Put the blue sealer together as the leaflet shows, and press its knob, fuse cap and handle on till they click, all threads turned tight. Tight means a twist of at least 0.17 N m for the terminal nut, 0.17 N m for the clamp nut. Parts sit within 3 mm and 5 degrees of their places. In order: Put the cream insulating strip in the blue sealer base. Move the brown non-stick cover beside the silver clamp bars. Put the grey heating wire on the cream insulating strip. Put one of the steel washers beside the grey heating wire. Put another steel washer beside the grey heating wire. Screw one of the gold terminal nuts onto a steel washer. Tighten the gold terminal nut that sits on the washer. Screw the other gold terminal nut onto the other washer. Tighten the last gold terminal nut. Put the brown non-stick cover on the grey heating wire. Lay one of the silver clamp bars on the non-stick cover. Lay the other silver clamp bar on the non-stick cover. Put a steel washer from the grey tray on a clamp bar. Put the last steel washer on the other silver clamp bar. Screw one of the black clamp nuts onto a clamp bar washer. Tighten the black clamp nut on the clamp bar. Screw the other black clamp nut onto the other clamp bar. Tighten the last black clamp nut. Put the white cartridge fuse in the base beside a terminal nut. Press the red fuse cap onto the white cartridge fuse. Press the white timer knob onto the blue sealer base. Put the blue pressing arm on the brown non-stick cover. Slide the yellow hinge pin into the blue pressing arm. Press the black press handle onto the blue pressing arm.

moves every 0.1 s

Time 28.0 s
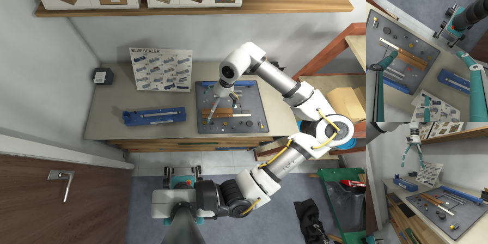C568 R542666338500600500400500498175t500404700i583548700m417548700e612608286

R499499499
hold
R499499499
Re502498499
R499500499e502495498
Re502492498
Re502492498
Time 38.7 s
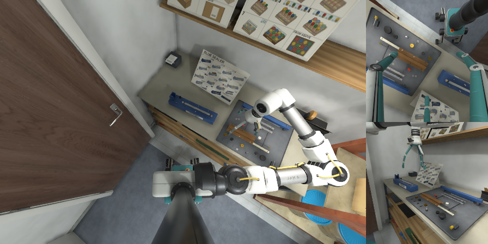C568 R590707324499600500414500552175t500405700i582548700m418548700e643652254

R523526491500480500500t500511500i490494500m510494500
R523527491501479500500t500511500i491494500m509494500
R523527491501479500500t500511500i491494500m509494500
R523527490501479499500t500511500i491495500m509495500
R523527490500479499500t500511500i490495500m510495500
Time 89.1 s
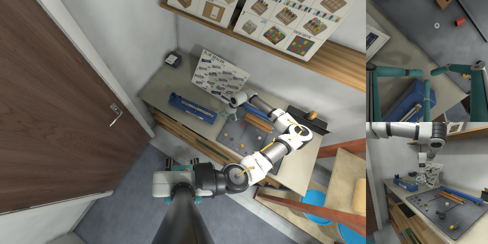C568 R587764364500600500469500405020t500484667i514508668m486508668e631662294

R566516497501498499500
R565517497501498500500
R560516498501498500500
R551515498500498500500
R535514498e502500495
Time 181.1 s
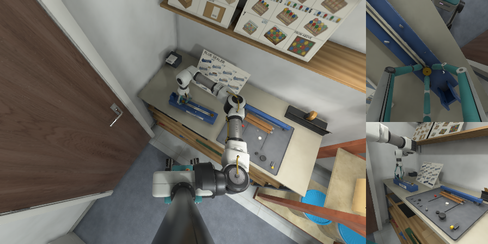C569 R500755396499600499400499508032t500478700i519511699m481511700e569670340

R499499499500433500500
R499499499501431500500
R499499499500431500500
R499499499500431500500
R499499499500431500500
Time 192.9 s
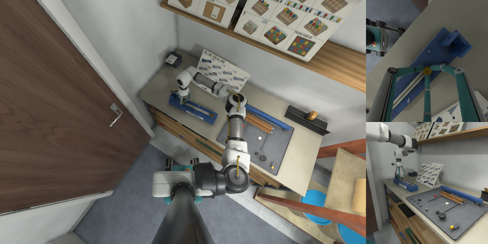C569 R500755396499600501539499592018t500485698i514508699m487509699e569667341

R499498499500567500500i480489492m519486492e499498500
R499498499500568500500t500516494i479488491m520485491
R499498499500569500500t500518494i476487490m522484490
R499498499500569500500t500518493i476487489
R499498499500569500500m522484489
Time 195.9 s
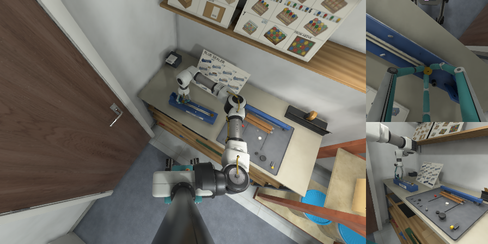C569 R500755396499600499411499546020t500484698i517506699m485505699e569670340

Rt500498500i501501500m498500500
Rt500499500m499500500
Rt500498500i503501500m499501500
R499499499t500499499i502501500m499500499
hold
R499497499
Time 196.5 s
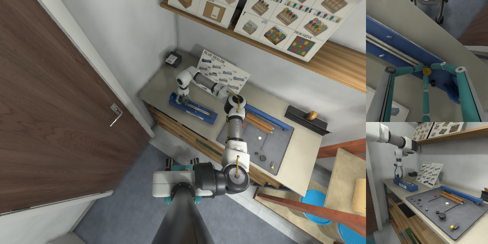C569 R500755396499600500411499546026t500482698i519508699m482506698e569670340

R499488499
R499479499t500500501m499502501
R500480499t500498501i500501500m499503501
Rt500497501i500502500m499504501
Rt500497501i500503500
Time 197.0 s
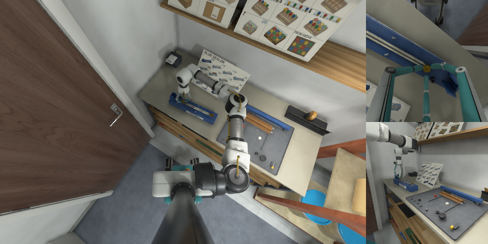C568 R500750396499600500411499546028t500480698i519509699m481509699e570667341

Rm499502500
hold
Rm500501500
R504496497500499500500t500496500i504502500m497503500
R514492495500496500500
R530491491500492500500
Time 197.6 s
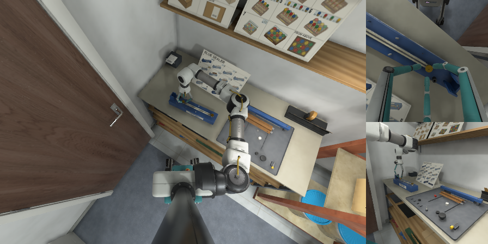C569 R503748395499600500410499544038t500474699i523513699m478513699e572667340

R548495486500487500500
R562501482500483500500
R569505480500481500500
R570505479500480499500
R570505479499480499500
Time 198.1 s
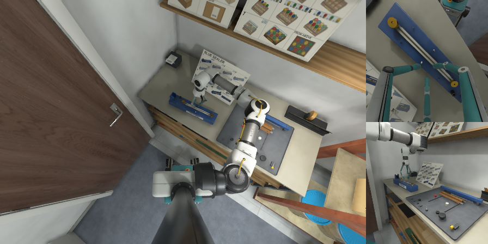C569 R530749388499600500402499520039t500474699i523513699m477513699e595666331

R569505479499480499500
R569505479499480500500
R570505479500480500500
R570505479500481499500
R570505480500481499500
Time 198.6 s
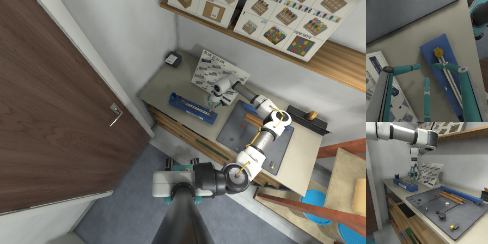C568 R557752380499600500400499493039t500474699i523513699m477513699e616665314

R569505480500481499500e537494457
R570505480500480500500e533493458
R570505479500480500500
R570505479500480499500
R570505479500480499500
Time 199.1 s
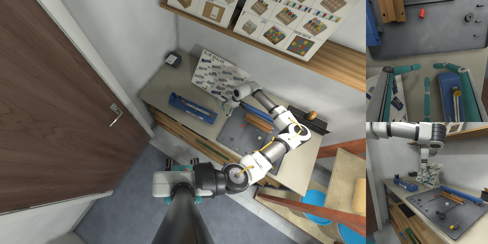C568 R590755371500600500408500461039t500474699i523513699m477513699e630663296

R570505480500480499500
R570505480500480499500
R570505480500480499500
R570505479500480500500
R570505479500481500500
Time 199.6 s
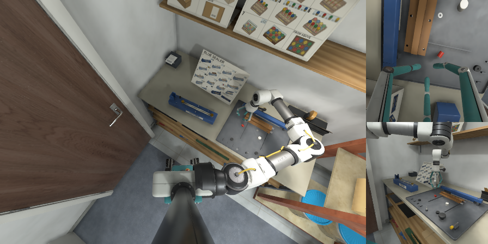C568 R621758363500600500423500436039t500474699i523513699m477513699e637661280

R570505479500481499500
R567505480501481499500
R562504482501482499500
R550506485501485499500
R534509490500490499500
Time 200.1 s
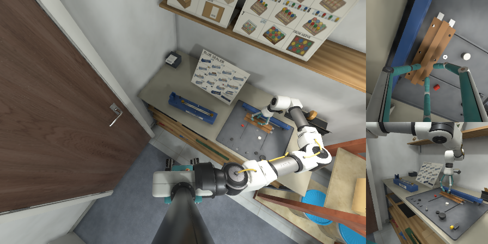C568 R647761355500600500442500418039t500474699i523513699m477513699e640660270

R519511493500494500500
R507509497
R502505498
hold
hold
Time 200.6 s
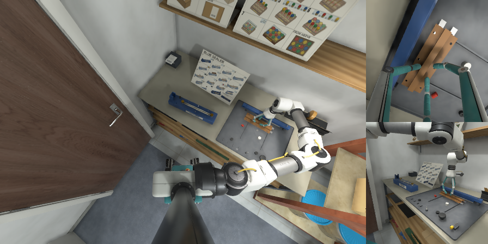C568 R651765354500600500445500416039t500474699i523513699m477513699e640661270

hold
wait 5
R498506501500501499500
R499513502500502499500
R499515502500502500500
R499510501
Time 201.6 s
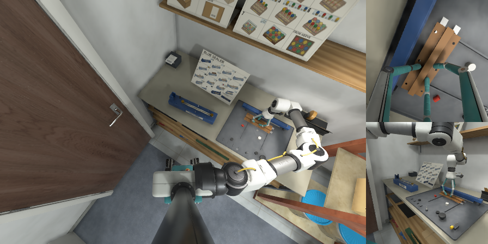C568 R651769355500600500443500418039t500474699i523513699m477513699e639662272

hold
hold
R499499499
Rt500505500i496498500m504497500
Rt500509500i491495500m508495500
Rt500503499i496498499m504497499
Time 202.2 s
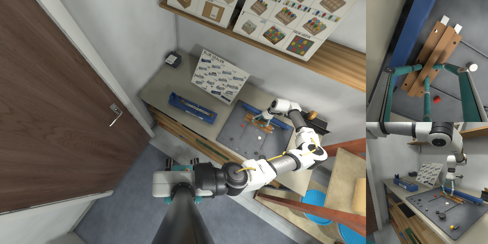C568 R651769355500600500443500418034t500477699i521512699m479512699e639663272

Rt500505498i492495497m508495497
Rt500509497i489493496m511493496
Ri491494497m509494497
R499496498t500511497i493493498m507493498
R499492498t500512497i496493499m504493499
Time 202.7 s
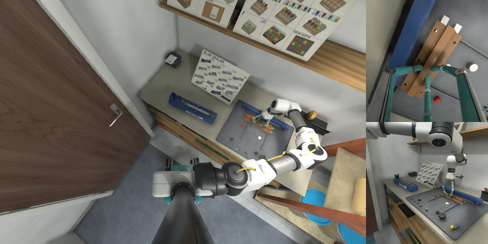C568 R651770355500600500443500418020t500480698i512509697m488509697e639663272

R499485499i497492499m504492499
R498477499t500510497
R498476499i497491497m503491497
R498483499
hold
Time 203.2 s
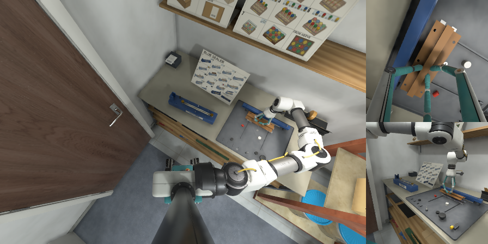C568 R651762355500600500443500418020t500480699i513508698m488508698e640661270

R499497499i498492498m502492498
hold
Ri499492499m501491499
R497497499
R487492501
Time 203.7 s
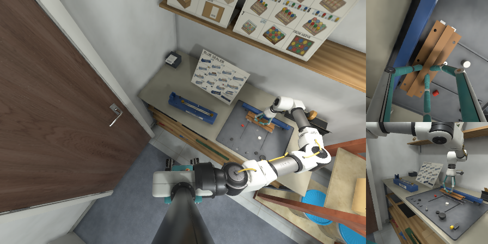C568 R650762355500600500443500418021t500479699i513508698m487508698e640661270

R474485504
R456478508500499499500
R443474510e498496510
R434474512500498500500e497495514
R431477512500498500500
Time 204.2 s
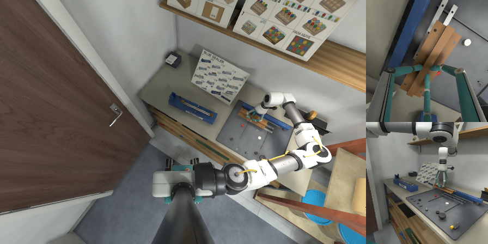C568 R630753359501600500444501417021t500479699i513508698m487507698e639659272

R430481512
R429484513500498500500
R428486513
R428487513500498500500
R427489513
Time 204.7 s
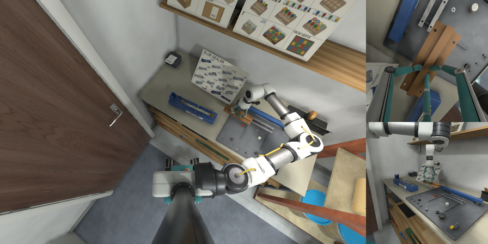C568 R602748365501600501446501416021t500479699i513508698m487507698e636660284

R428491513500498500500e482502539
R427492513
R428494513500498500500
R427495513
R427497513500498500500
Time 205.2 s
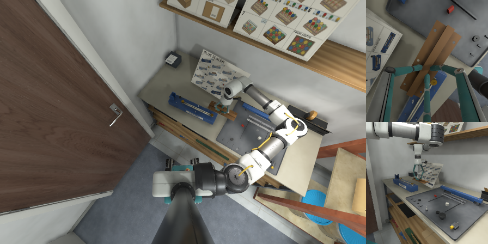C568 R569745372502600501449501414021t500479699i513508698m487507698e626661302

R427498513
R428499513501498500500
R428502513e457504542
R429505512501498500500
R434508511
